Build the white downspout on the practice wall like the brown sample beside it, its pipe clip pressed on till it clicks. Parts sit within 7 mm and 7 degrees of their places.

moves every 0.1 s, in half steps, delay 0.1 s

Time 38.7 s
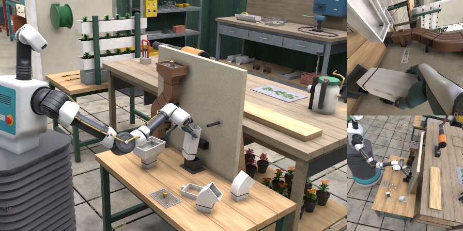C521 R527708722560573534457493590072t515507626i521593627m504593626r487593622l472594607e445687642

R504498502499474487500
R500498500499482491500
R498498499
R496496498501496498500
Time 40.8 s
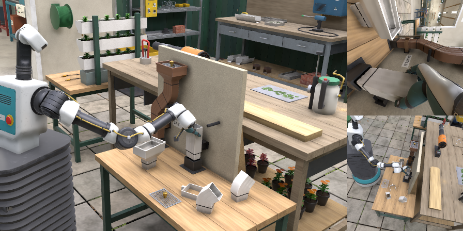C521 R529709723560565547439499579072t515507626i521593626m504593626r487593622l472594607e447683645

R496514500
R496518500
R496522498
R496524498
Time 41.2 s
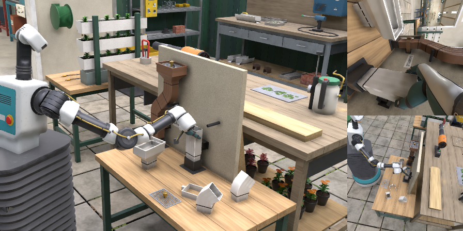C521 R529713723560565547439499579072t515507626i521593626m504593626r487593622l472594607e447684645

R496524498
R496522498
R496516498
R496510498
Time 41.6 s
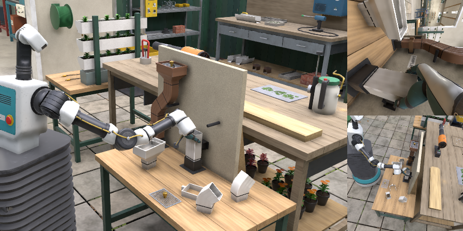C521 R529718723560565547439499579072t515507626i521593626m504593626r487593622l472594607e446685646

R496506500
hold
hold
Rt501516500i500491501m499497501r501498500
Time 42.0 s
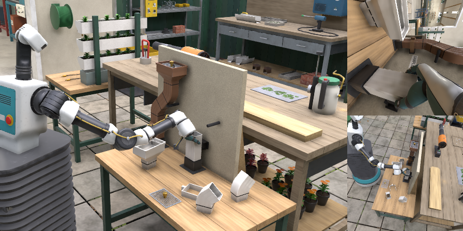C521 R529720723560565547439499579072t515506626i521593626m504593626r487593622l472594607e446685646

Rt500505500i500497500m500499500r500499500
Rt500499500i500501500m500501500r500501500l500501500
Rt500497501i500503501m501503500r500503500l500503499
Rm500503500r500503500
hold
R495494496
